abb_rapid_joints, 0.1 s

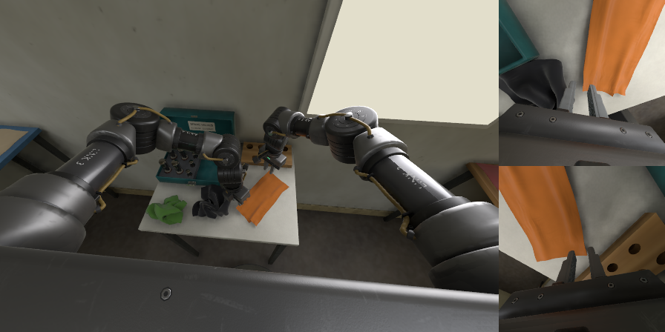R joints 77 -5 -118 48 -59 10 5, 591 -42 54, 0 5 -100, 60 80 4, 23. L joints 74 12 -111 98 -65 -18 137, 428 81 54, 0 -5 -100, -60 -80 4, 23. Torso joints 875. Base. Head 5 55. Camera 122 7 740, 57 5 -82, 9 -100 0
T_ROB_R: MoveAbsJ [77.4,-5.2,-118.3,47.6,-58.8,9.5,5.2], vmax, fine, tool0;
T_ROB_R: g_MoveTo 23.0;
T_ROB_L: MoveAbsJ [74.1,12.4,-110.6,97.6,-64.8,-18.1,136.7], vmax, fine, tool0;
T_ROB_L: g_MoveTo 23.1;
Set_torso [875.1];
Set_base [0.0,0.0,0.0];
Set_head [4.9,55.0];

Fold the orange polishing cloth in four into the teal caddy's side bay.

T_ROB_R: MoveAbsJ [77.3,0.1,-113.6,56.9,-60.6,3.4,14.8], vmax, fine, tool0;
T_ROB_R: g_MoveTo 26.0;
T_ROB_L: MoveAbsJ [75.3,11.9,-111.3,96.2,-64.0,-16.6,127.9], vmax, fine, tool0;
T_ROB_L: g_MoveTo 26.1;
Set_base [-0.1,0.0,0.0];
Set_head [5.0,55.0];
